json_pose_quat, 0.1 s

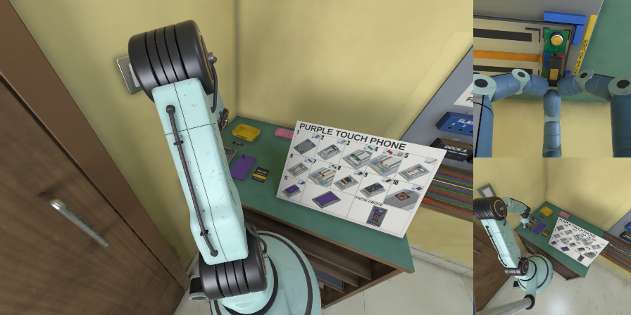R 28 -459 37, 20 -10 -97, 83 55 12, 7, tips 0 -13 133, 11 8 133, -6 3 131. Base. Head -97 43. Camera -26 128 599, -9 -73 -68, -99 13 0
{"arm": {"position": [0.028, -0.459, 0.037], "rotation": [0.114, 0.475, 0.873, 0.005], "gripper": 0.007, "thumb": [0.000, -0.013, 0.133], "index": [0.011, 0.008, 0.133], "middle": [-0.006, 0.003, 0.131]}, "base": [0.000, 0.000, 0.000], "head": [-1.698, 0.748]}

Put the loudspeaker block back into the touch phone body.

{"arm": {"position": [0.025, -0.464, 0.031], "rotation": [0.115, 0.472, 0.874, 0.001], "gripper": 0.003, "thumb": [0.000, -0.011, 0.131], "index": [0.009, 0.006, 0.131]}}
